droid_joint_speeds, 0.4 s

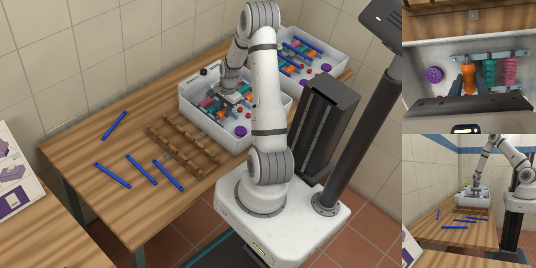R joints 120 40 116 0 24 56, -174 -406 77, 0 1 -100, 7 -100 -1, 30. Torso joints 553. Base. Camera 712 370 1255, -47 -47 -75, -76 65 7

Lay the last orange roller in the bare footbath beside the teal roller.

[0.00, 0.05, -0.01, 0.00, -0.04, 0.00, 0.99, 0.000, 0.000, 0.000, 0.000]
